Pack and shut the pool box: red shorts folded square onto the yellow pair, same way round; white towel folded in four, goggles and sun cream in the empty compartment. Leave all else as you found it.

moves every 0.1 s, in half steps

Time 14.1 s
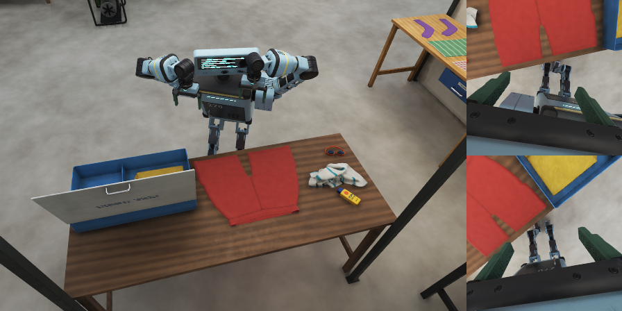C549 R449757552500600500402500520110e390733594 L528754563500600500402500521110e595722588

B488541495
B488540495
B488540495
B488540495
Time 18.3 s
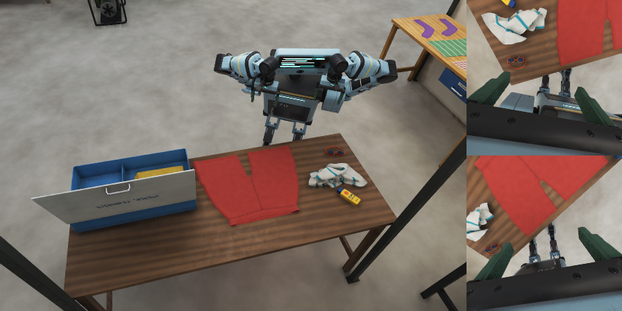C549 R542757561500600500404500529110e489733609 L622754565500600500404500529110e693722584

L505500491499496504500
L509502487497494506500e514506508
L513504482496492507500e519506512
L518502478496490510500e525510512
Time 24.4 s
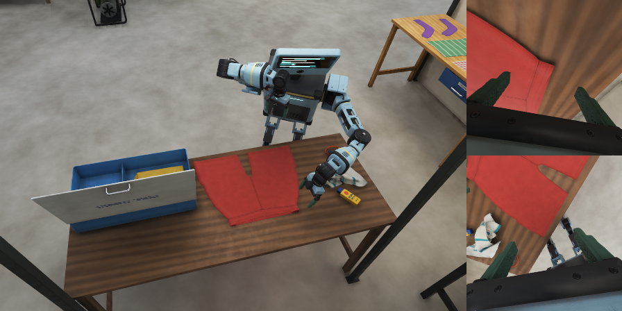C549 R561779566500600500420500560096e493736601 L599848479467594492524500403110e672798538

R547566514500528500500
R547566514499528499496
R543566515499526499500
R542568514501524499495
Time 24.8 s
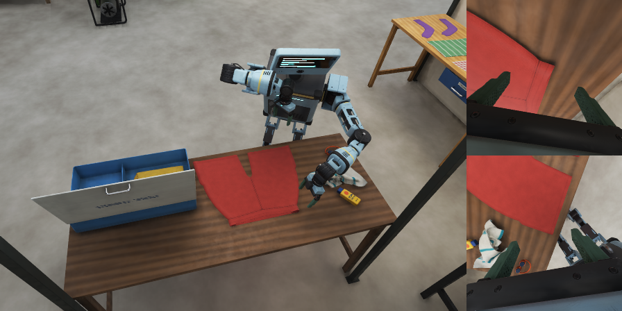C549 R571794569500600500434500575088e499739596 L599848479467594492524500403110e672798538

R539568514501522499500e530506479
R537570515500520500495e533504482
R536568517500518500500e535506480
R535570521500518500495
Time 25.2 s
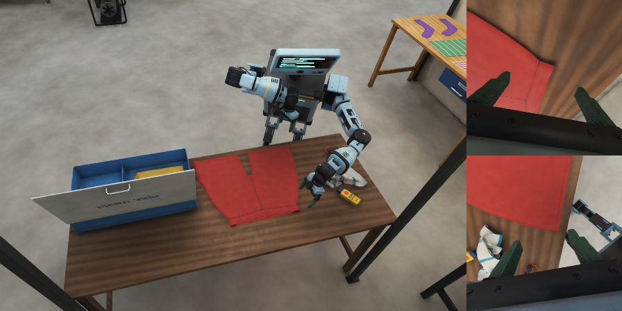C549 R580809573499600500447499585078e506740591 L599848480467594492524500403110e672798538

R533572523499518499500
R532572524500516497495
R529572524501516499500
R528574526500518500495e546514480
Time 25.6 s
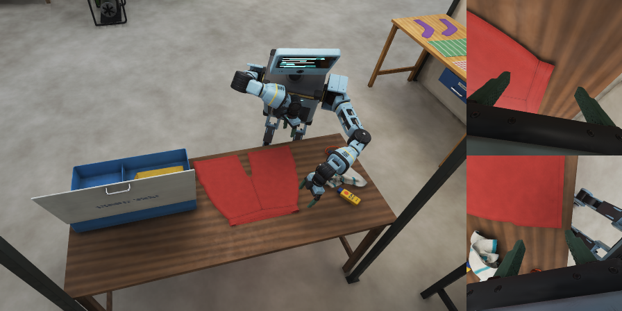C549 R586825578500600500458500591068e514744586 L599848479467594492524500403110e672798538

R528574526500518500500e550512481
R527572527500518500495e550516481
R524576527500518500500e550522481
R521572525501516499500e550524484
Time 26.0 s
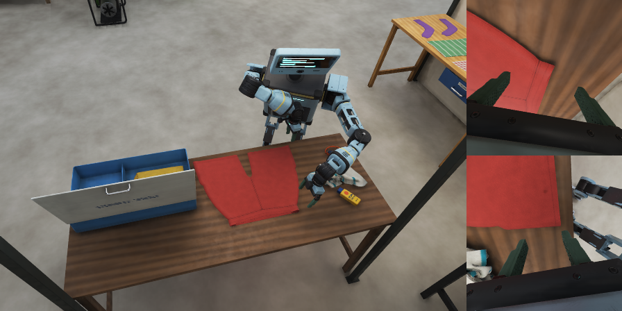C549 R592842583499600500471500596058e526748581 L599848479467594492524500403110e672798538

R513544515500510497500e532514492
R506514505499504499500e508504497
hold
hold
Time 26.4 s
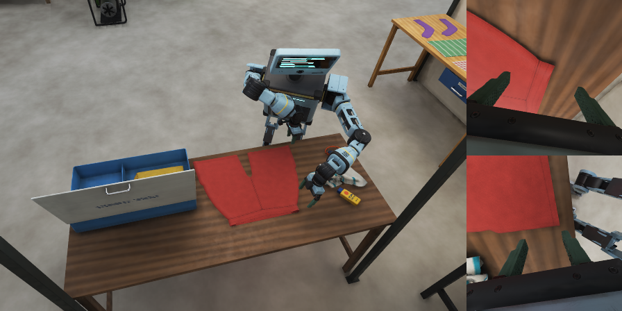C549 R594847585500600500476500597058e530750580 L599848480467594492524500403110e672798538

R499522501 L493522499500500500485
R500546503500500500497 L483546498500500500471
R500556503e512544481 L479558499
R500556503500500500496e502556477 L480552498500500500471
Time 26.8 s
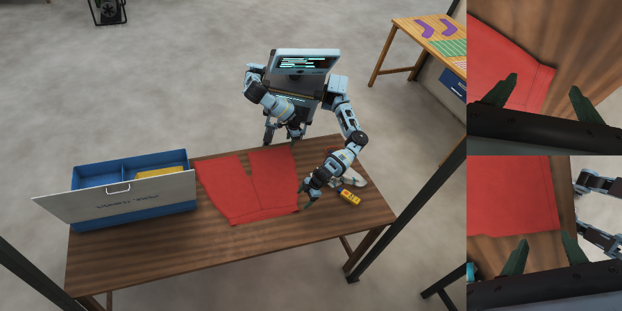C549 R594855586500600500476500597055e532755578 L596856479467594492524500403082e669802538

R500556503e506550481 L480552498
R500554503e506550484 L480554498500500500485
R500554503e505550486 L482554499
R502552504e504552487 L482550499e483512504
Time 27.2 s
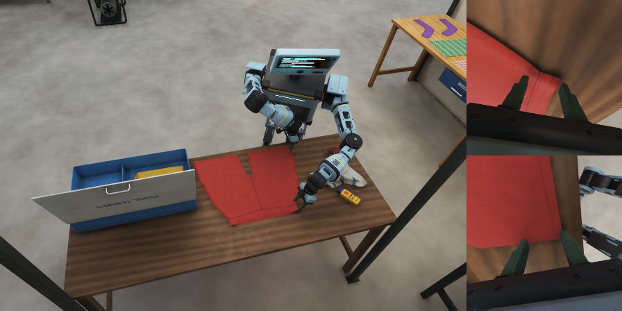C549 R594867586500600500476500597053e533767574 L592867479467594492524501403052e663807539

R500534503e501534493 L489530498e485510502
L496510499
R500498497500500500497 L500502500
R500500500
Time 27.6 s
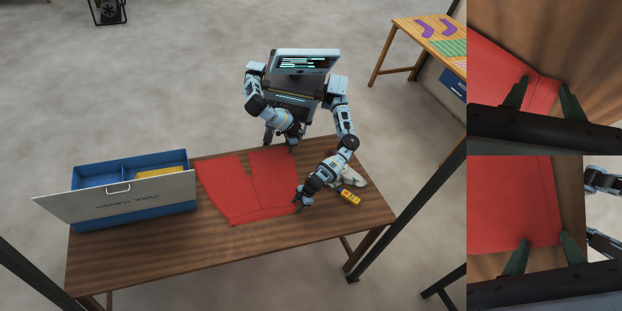C549 R594872586500600500476500597050e533771573 L590871479467594492524500403052e661808539

hold
hold
R500500500
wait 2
R500504500e499510499 L500506500
R500508500e494516497 L500508500
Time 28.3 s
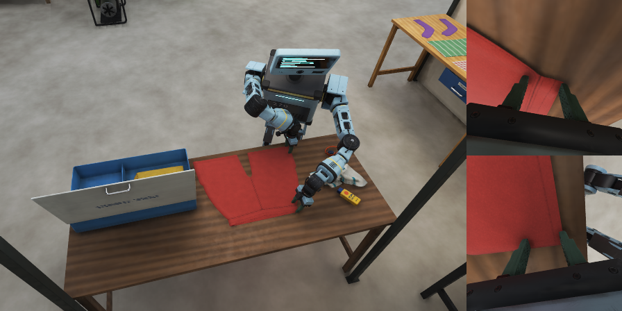C549 R594872587500600500476500597050e533772573 L590871479467594492524500403052e661808539

Re494518497 L500508500
hold
hold
hold
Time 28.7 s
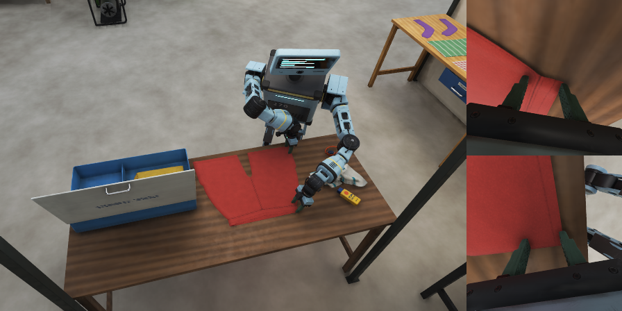C549 R594872587500600500476500597050e532774572 L590871478467594492524500403052e661809539

R500504500 L501512501
R500508500 L501516501
hold
hold
R500506500500500500496 L501512501501500499494
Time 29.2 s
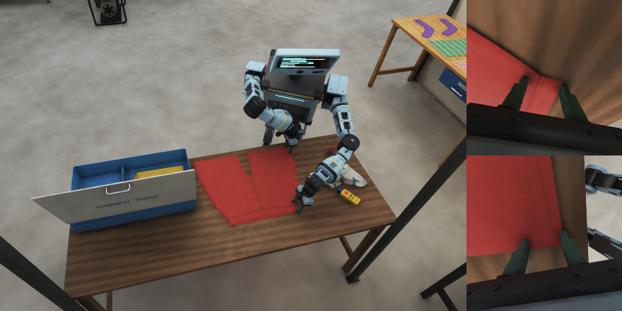C549 R594873587500600500476500597050e532774572 L590871478466594492524500403052e661809539

R500504500500500500490 L501510501500500500490
L500508500
L501508499500500497497
hold
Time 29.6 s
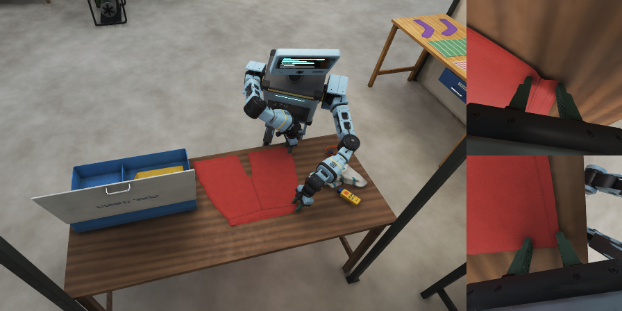C549 R594873587500600500476500597041e532774572 L590871479467594492524500403040e661809539

R500504497500500500494 L501508499500500500494
hold
hold
R500504500500500500494 L501508499499500499494
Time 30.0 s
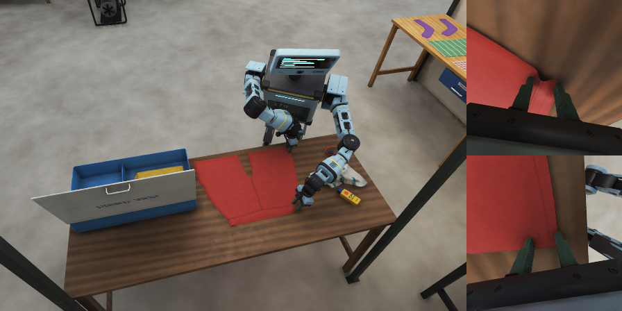C549 R594873587500600500476500597035e532774572 L590871479466594492524500403035e661809539

hold
L503508497
R499504499500500500494 L503508497501500499494
hold
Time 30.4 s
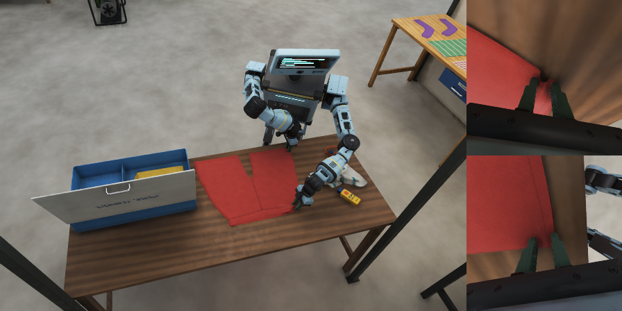C549 R594873587500600500476500597024e532774572 L590871479467594492524500403024e661809539

R499504499500500500494 L503508497500498500493
hold
R500504500
R500504500500500500493 L503508497499500499493
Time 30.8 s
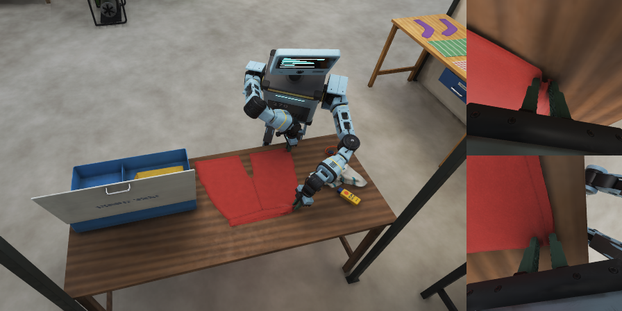C549 R594873587500600500476500597018e532774572 L590871479466594492524500403018e661809539

hold
hold
hold
R500504500501500499496 L503508497501500499494
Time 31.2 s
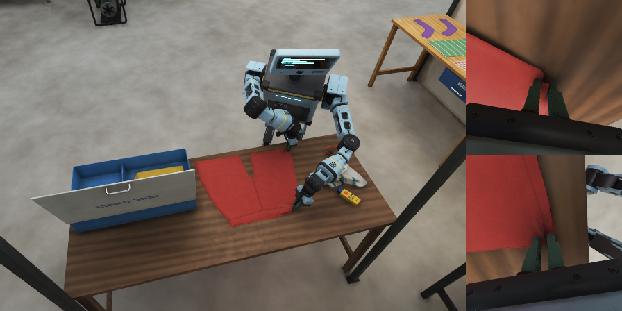C549 R594873586500600499476501597007e532774572 L590871479466594492524500403012e661809539

hold
hold
hold
R500504503501498501495 L503508497499500499494
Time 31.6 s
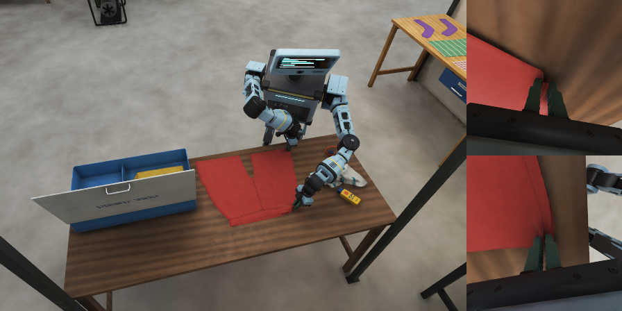C549 R594873586500600499476501597003e532774572 L590871479466594492524501403012e661809539

hold
hold
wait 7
R499486501 L501498499
R496466502 L501486499
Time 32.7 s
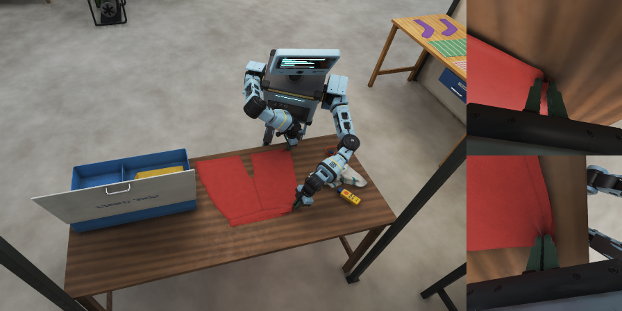C549 R594872586500600499475500597002e532773573 L590871479467594492524500403012e661808539

R496456502 L498476496
R494454500 L498470496
R494454500 L497470497
R492454500 L497470494
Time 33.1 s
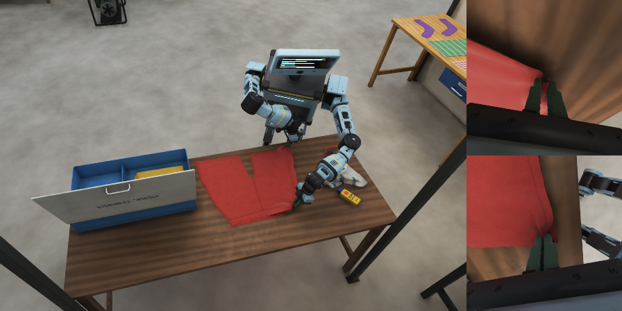C549 R593862586500600500475500597002e528767574 L590866479467594492524500403012e662806538

R490456499e482464511 L494472495
R489456500e479468511 L494472495
R486456501e474472511 L493470493
R484458499 L491472495
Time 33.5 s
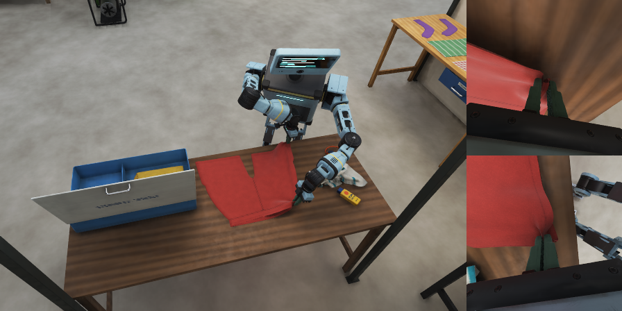C549 R590853585500600500475500597002e523761576 L588860479467594493524501403012e661803538

R483456498 L490470493
R481456497 L490474493
R480458498 L488472495
R480460498 L488474495
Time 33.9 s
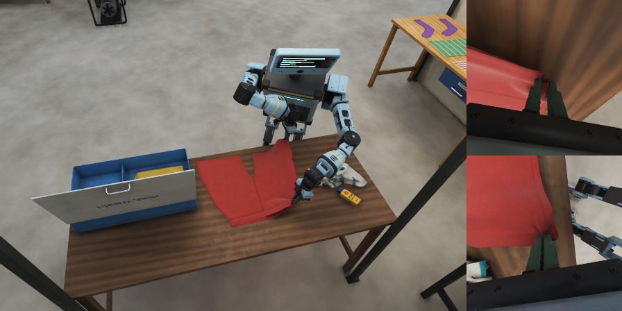C549 R586844584500600500475500597002e516756579 L586855478467594492524500403012e659800537

R487474499 L493482493
R496490502500500500500
hold
hold
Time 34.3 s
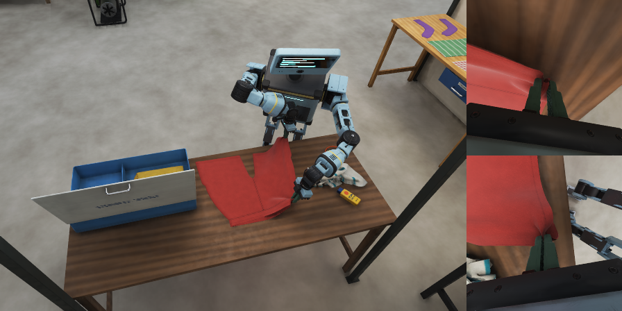C549 R585840584500600499475500597002e514754580 L585853478467594492524500403012e658799537

hold
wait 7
R499496501 L500496497
R487480499 L496486496
R476460497 L490474493
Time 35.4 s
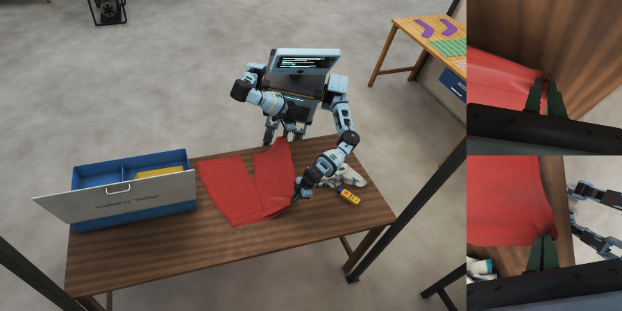C549 R583838583500600500475500597002e512753581 L584851478467594492524500403012e657799537

R469452496 L484468494
R467454494e459474527 L484470494
R466456493 L486472492
R466456493 L484472491
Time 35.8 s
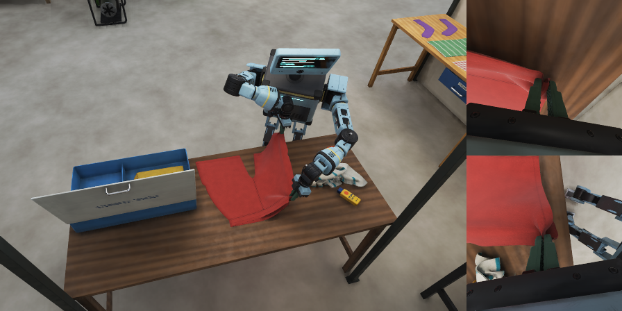C549 R576828581500600500475501597002e504749587 L581845477467594492524500403012e654796536

R461458492 L481474491
R460460493 L481476494
R460464493 L480476492
R457466493 L481476491
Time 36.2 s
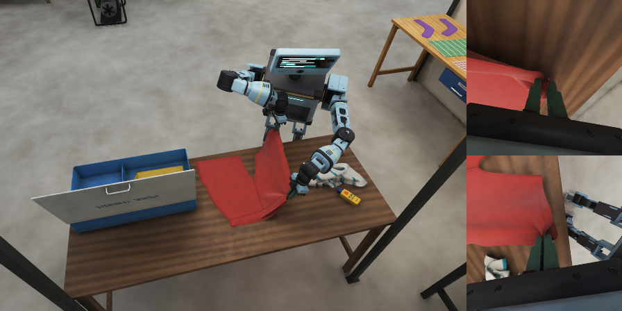C549 R567820579500600500475500597002e494747592 L577840476467594492524500403012e648793536

R456466492 L478478491
R454468491 L477480490
R451470491 L476480491
R453472492e465498533 L476482491
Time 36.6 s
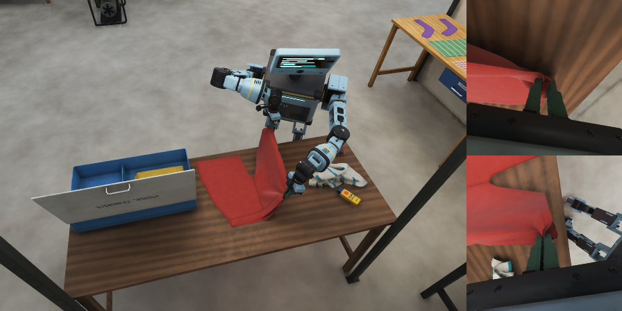C549 R558813577500600500475500597002e485747599 L572837475467594492524501403012e641791537

R470482494e480494522
L497496494
L503498494499498501500
hold
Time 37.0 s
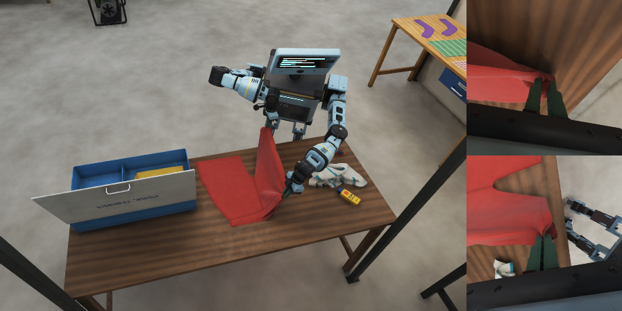C549 R555812576500600500475500597002e483746602 L570836474467594492524501403012e638790537

hold
hold
B500499500
B502496500
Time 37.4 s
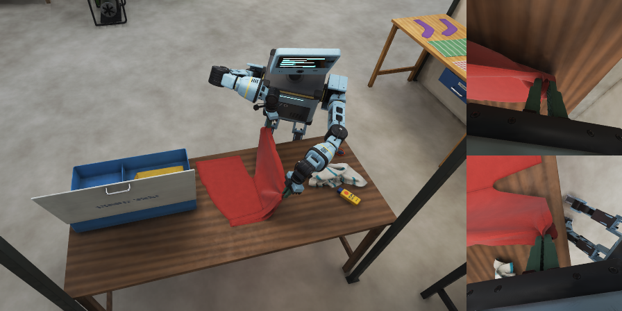C549 R555812576500600500475500597002e483746602 L570836474467594492524501403012e638790537

B506490500
B510484500
R493500502 B513478500
B515474500
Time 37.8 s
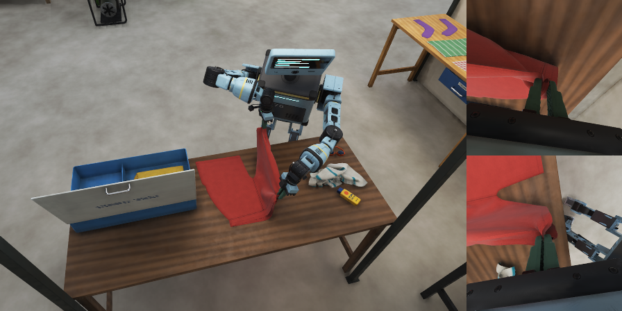C549 R546812574500600500475500597002e475746600 L562836472467594492524501403012e631790535

B517470500
B519468500
B520465500
B520465499
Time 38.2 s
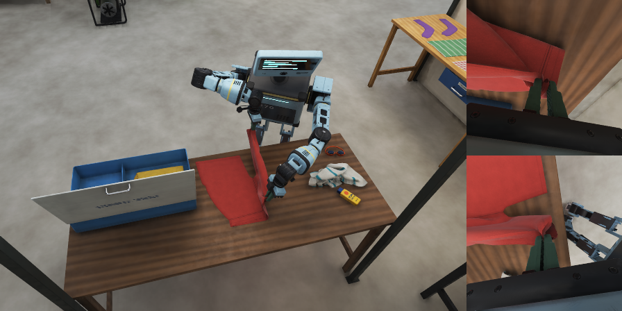C549 R530812570500600500475500597002e460746596 L545836468467594492524501403012e616790532

B520465499
L501498499 B520466500
B519467500
B517470500
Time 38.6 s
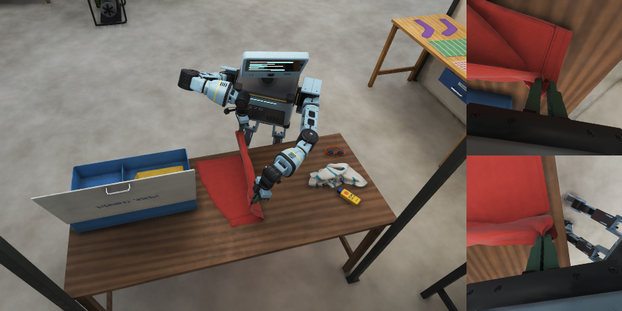C549 R513812566500600500475500597002e443746593 L528836464467594492524501403012e599790528

B515474500
B512479500
B509485500
B506490500
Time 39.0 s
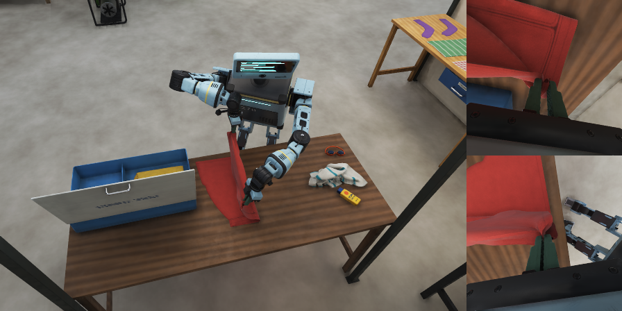C549 R504812564500600500475500597002e432746590 L519836462467594492524501403012e588790525

hold
hold
hold
hold
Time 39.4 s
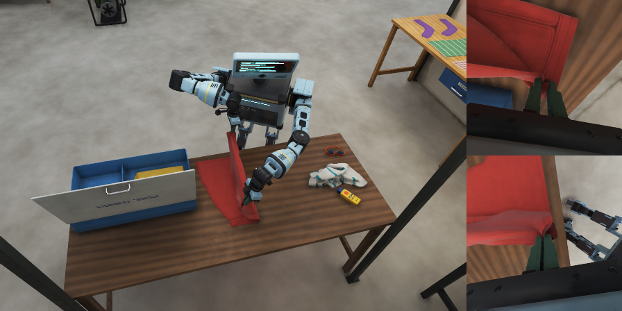C549 R504812564500600500475500597002e431746590 L519836462467594492524501403012e587790525

hold
hold
hold
hold
R500500500500500500500 L500500500500500500500
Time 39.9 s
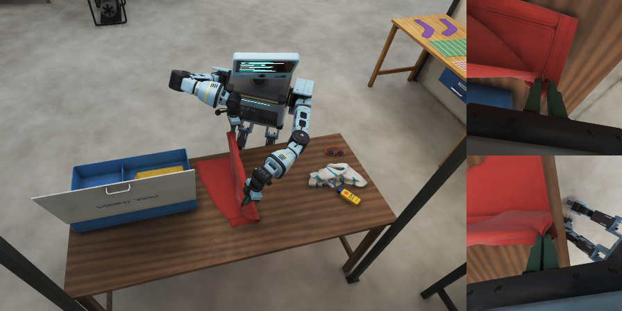C549 R504812564500600500475500597002e431746590 L519836462467594492524501403012e587790525

hold
hold
hold
hold
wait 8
